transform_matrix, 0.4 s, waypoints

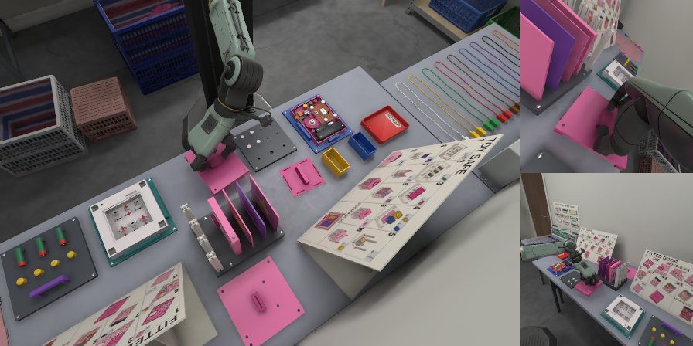R 588 -26 61, 0 0 -100, 56 -83 0, 22, tips 22 27 129, 22 84 131, 8 53 77, -13 51 68. Base. Camera 988 53 770, -45 5 -89, 9 100 1
matrix: 0.831 0.557 -0.001 0.588 0.557 -0.831 -0.003 -0.026 -0.002 0.002 -1.000 0.061; gripper: 0.022; thumb: 0.022 0.027 0.129; index: 0.022 0.084 0.131; middle: 0.008 0.053 0.077; ring: -0.013 0.051 0.068
base: 0.000 0.000 0.000

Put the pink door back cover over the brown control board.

matrix: 0.629 0.777 0.000 0.570 0.777 -0.629 -0.006 0.006 -0.004 0.004 -1.000 0.071; gripper: 0.007; thumb: 0.023 0.034 0.127; index: 0.024 0.075 0.128
base: 0.000 0.000 0.001
